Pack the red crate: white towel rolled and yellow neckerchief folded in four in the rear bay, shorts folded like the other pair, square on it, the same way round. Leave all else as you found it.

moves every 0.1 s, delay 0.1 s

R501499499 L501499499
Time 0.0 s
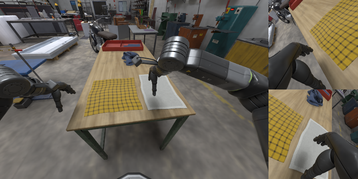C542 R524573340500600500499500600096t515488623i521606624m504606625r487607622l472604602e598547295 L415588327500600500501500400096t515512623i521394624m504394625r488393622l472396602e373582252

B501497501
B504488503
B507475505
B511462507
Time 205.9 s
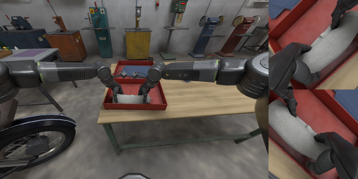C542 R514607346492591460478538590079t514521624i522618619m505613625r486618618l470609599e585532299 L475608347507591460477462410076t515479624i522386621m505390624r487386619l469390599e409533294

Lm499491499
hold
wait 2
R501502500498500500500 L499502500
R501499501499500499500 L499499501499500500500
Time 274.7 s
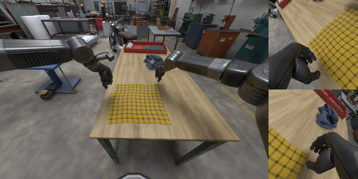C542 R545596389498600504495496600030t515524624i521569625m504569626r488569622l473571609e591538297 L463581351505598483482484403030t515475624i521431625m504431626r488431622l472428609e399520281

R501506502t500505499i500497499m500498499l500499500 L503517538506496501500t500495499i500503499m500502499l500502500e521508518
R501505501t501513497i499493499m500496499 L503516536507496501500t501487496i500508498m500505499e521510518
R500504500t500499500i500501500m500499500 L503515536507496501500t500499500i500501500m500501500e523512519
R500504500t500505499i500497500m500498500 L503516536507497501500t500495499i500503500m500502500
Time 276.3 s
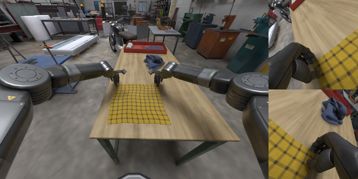C542 R545612392498600504495496600023t515528624i521566625m504566625r488567622l472569609e588547299 L466612393502600504494504400025t515473624i521434626m504433625r488433622l472431609e424542301

hold
hold
hold
R500504499499500500500 L500503499499500500500
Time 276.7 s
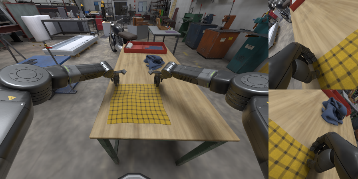C542 R545612392498600504495496600023t515528624i521566625m504566625r488567622l472569609e588547299 L466612393502600504494504400025t515473624i521434626m504433625r488433622l472431609e424542301

R500507499 L500507499498500500500
R500507499499500500500 L500507499
R500503499e496500502 L500503499
R500502499 L500502499
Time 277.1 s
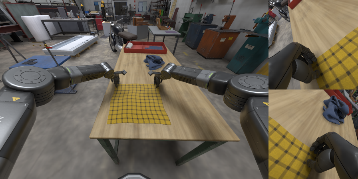C542 R545614392498600503495497600024t515528624i521566625m504566625r488567622l472569609e588549300 L466614393502600502494503400025t515473624i521434626m504433625r488433622l472431609e424544301

R500503499 L500503499
hold
Rt500499501
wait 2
Rt500505500i500495500m500495500r500495500l500495500 Lt500495500i500506500m500505500r500505500l500506500
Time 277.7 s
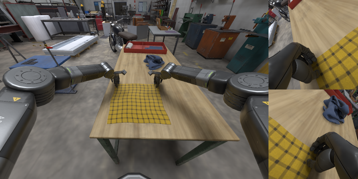C542 R545614392498600503495497600023t515528624i521566625m504566625r488567622l472569609e587548300 L466614393502600502494503400025t515473624i521434626m504433625r488433622l472431609e425544302

hold
Rt500505500i500495500m500495500r500495500l500494500 Li500506500m500506500r500505500l500506500
Rt500505500i500495500m500495500r500495500l500494500 Lt501495500i500506500m500505500r500505500l501506500
Rt500505500i500495500m500495500r500495500l500494500 Li500506500m500505500r500505500l501506500
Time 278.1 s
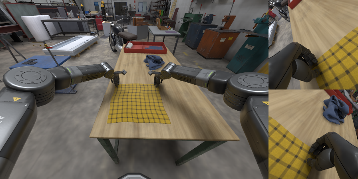C542 R545614392498600503495497600014t515531625i521561625m504561625r488562622l472562609e587548301 L466614393502600502494503400015t514470624i521440626m504439626r488438622l472438610e425545302

Rt500506500i500495500m500494500r500495500l500494500 Lt500495500i500506500m500506500r500505500l500506500
Rt500506500i500495500m500494500r500495500l500494500 Lt500495500i500507500m500506500r500505500l500506500
Rt500506500i500495500m500494500r500495500l500494500 Lt500494500i500507499m500506500r500505500l500506500
Rt500507500i500494500m500494500r500494500l501494500 Lt500494500i500507499m500506500r500505500l500506499
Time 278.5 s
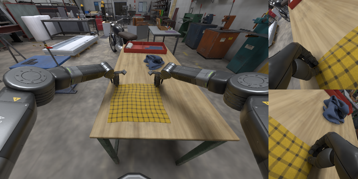C542 R545614392498600503495497600002t515537625i521555626m504553626r488555622l472554610e587548301 L466614393502600502494503400004t515466625i521448626m504447626r488445622l472446610e425545302

Rt500508499i500494499m500494499r500494500 Lt501493500m500506500r500505500
Rt500508499i500494499m500495499r500494500 Lt501492499r500506500
Rt501511496i500495498m500496498 Lt502480493i499509497m500505497
Rt504528488i499486494m501492496 Lt504465483i498518492m501509494
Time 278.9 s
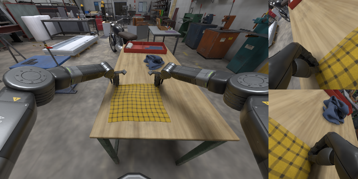C542 R545614392498600503495497600000t514540626i521550625m504550626r488548622l473549610e587548301 L466614393502600503494503400000t514464626i521450625m504452626r488452622l472451609e425544302

Rt506542477i498479490m501488493 Lt507455473i496524487m501512492
Rt507544474i496479489m501488493 Li497525487
Rt507540475
Rt507538476 Lt507457474m500512493
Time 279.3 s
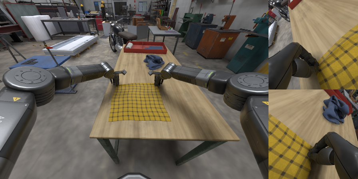C542 R545614392498600503495497600000t514548623i522547625m505547625r488547622l473549610e587548300 L466614393502600503494503400000t514461625i521451625m505452625r488453622l472451609e425544302

hold
hold
Lm501512493
hold
